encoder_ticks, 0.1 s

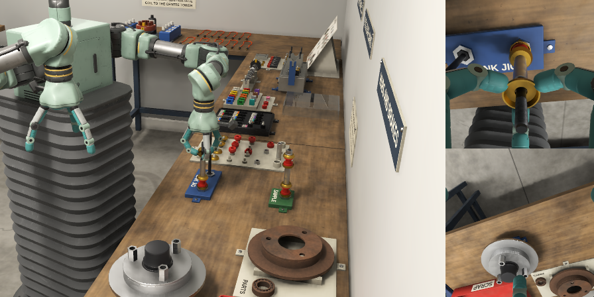R joints 109 69 -83 116 -126 139 120, 383 -369 284, 0 0 -100, 55 84 0, 142, tips 0 -82 147, 71 41 147, -71 41 147. L joints 85 17 -86 89 -132 113 -14, 519 37 118, 0 0 -100, 66 -75 0, 28, tips 0 23 132, 19 -10 131, -20 -10 131. Torso joints 406. Base. Camera 1246 -1190 776, -43 81 -40, 87 49 3
3286,2838,1100,3371,612,3627,3411,142,0,-82,147,71,41,147,-71,41,147,3019,2238,1072,3055,547,3336,1887,28,0,23,132,19,-10,131,-20,-10,131,406,0,0,2048

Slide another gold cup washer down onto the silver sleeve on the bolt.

3286,2839,1100,3371,612,3627,3411,142,0,-82,147,71,41,147,-71,41,147,3006,2237,1068,3055,539,3324,1894,13,0,15,128,9,-4,125,-9,-4,125,406,0,0,2048
